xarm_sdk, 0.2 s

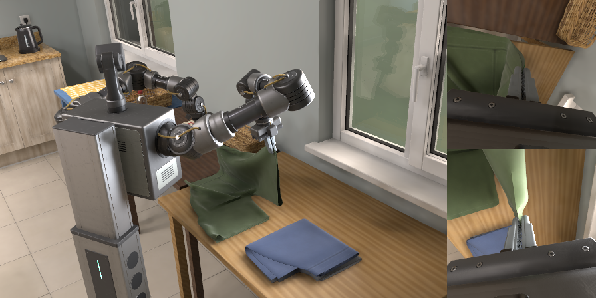R 397 -410 1039, 21 -11 -97, 86 -45 24, 4. L 569 -48 946, 36 -19 -91, 81 -43 41, 3. Base. Camera -1107 -1103 1836, 77 47 -43, 48 -87 -8
right.set_servo_cartesian([396.9, -409.6, 1039.4, 166.4, 0.2, 62.2])
right.set_gripper_position(30)
left.set_servo_cartesian([568.9, -48.3, 945.8, 155.8, -0.1, 62.2])
left.set_gripper_position(24)
base.move(0.0, 0.0, 0.0)

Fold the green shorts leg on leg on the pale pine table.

right.set_servo_cartesian([396.6, -409.5, 1039.7, 166.4, 0.3, 62.2])
right.set_gripper_position(0)
left.set_servo_cartesian([568.9, -48.0, 945.9, 155.8, -0.1, 62.2])
left.set_gripper_position(0)
